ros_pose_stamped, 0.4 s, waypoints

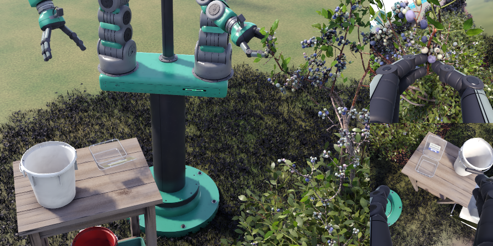R 501 -273 364, 45 46 -77, 82 -56 14, 126, tips 0 -75 146, 12 74 147, -12 74 147. L 536 412 417, 70 68 -21, 56 -71 -43, 6, tips 0 9 145, 12 -14 147, -12 -15 146. Camera 1993 322 1149, -81 -10 -58, -12 99 0
right_pose: {position: {x: 0.5013, y: -0.2732, z: 0.3636}, orientation: {x: -0.820, y: -0.461, z: -0.326, w: 0.095}}
right_gripper: {position: 0.1261}
right_thumb: {thumb_x: 0.0000, thumb_y: -0.0749, thumb_z: 0.1456}
right_index: {index_x: 0.0115, index_y: 0.0736, index_z: 0.1467}
right_middle: {middle_x: -0.0115, middle_y: 0.0736, middle_z: 0.1467}
left_pose: {position: {x: 0.5365, y: 0.4124, z: 0.4174}, orientation: {x: -0.768, y: -0.123, z: -0.514, w: 0.361}}
left_gripper: {position: 0.0060}
left_thumb: {thumb_x: 0.0000, thumb_y: 0.0089, thumb_z: 0.1450}
left_index: {index_x: 0.0115, index_y: -0.0137, index_z: 0.1474}
left_middle: {middle_x: -0.0115, middle_y: -0.0146, middle_z: 0.1464}

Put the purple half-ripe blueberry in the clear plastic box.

right_pose: {position: {x: 0.5013, y: -0.2731, z: 0.3636}, orientation: {x: -0.820, y: -0.461, z: -0.326, w: 0.095}}
left_pose: {position: {x: 0.5375, y: 0.4150, z: 0.4185}, orientation: {x: -0.768, y: -0.123, z: -0.514, w: 0.362}}
left_gripper: {position: 0.0110}
left_thumb: {thumb_x: 0.0000, thumb_y: 0.0124, thumb_z: 0.1450}
left_index: {index_x: 0.0115, index_y: -0.0171, index_z: 0.1473}
